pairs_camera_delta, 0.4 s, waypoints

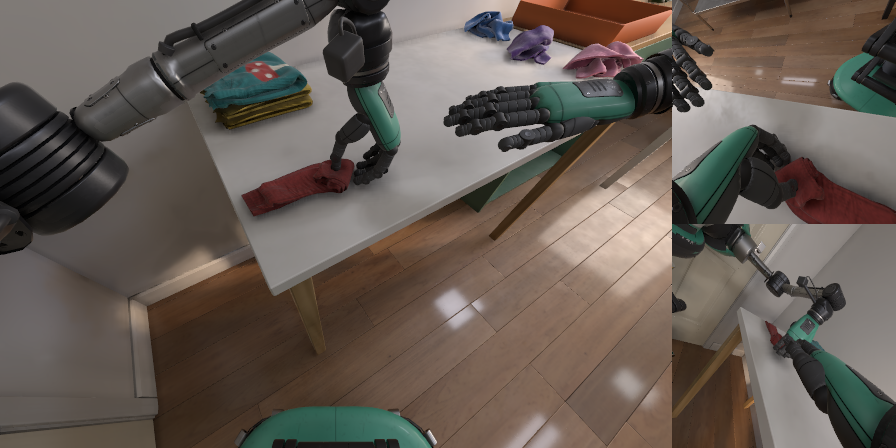R 245 -94 362, -37 47 80, -93 -27 -26, 29, tips 56 104 74, 27 143 97, 4 153 102, -18 145 98, -40 123 85. L 21 -89 393, -45 46 77, -88 -40 -27, 26, tips 15 -27 124, 21 -69 125, 4 -67 125, -13 -67 122, -28 -70 109. Base. Head 0 32. Camera 1087, 0 -59 -80

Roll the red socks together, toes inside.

R: position x=+0 y=+0 z=+0 grip=-1 thumb thumb_x=+1 thumb_y=+0 thumb_z=-1 index index_x=+0 index_y=+0 index_z=+0 middle middle_x=+0 middle_y=+0 middle_z=+0 ring ring_x=+0 ring_y=+0 ring_z=+0 | L: position x=-6 y=+1 z=+2 rotation rx=+0.2 ry=-1.4 rz=+1.1 grip=-12 thumb thumb_x=+0 thumb_y=-6 thumb_z=+0 index index_x=+0 index_y=+7 index_z=+0 middle middle_x=+0 middle_y=+8 middle_z=+0 ring ring_x=+0 ring_y=+10 ring_z=+0 little little_x=+0 little_y=+8 little_z=+0 | base forward=+0 left=+0 turn_left=+0.0
